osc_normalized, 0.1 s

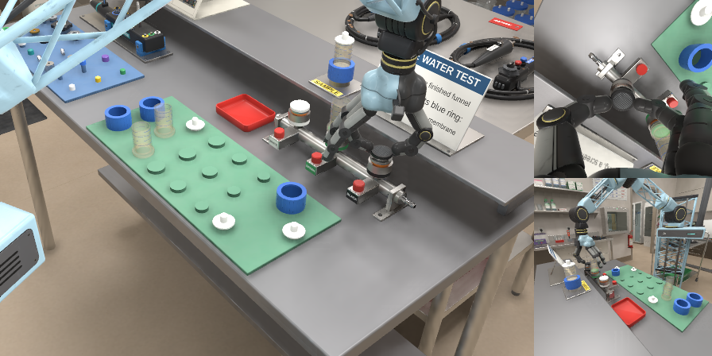R 752 -403 960, 0 1 -100, -29 96 1, 32, tips 0 -29 158, 30 100 173, 0 26 160, -30 100 174. Camera -231 -595 1626, 73 32 -60, 42 -91 4

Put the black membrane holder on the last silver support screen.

[0.001, 0.000, -0.016, 0.000, 0.000, 0.000, 0.77, 0.000, 0.000, 0.000, 0.000, 0.000, 0.000, 0.000, 0.000, 0.000, 0.000, 0.000, 0.000]
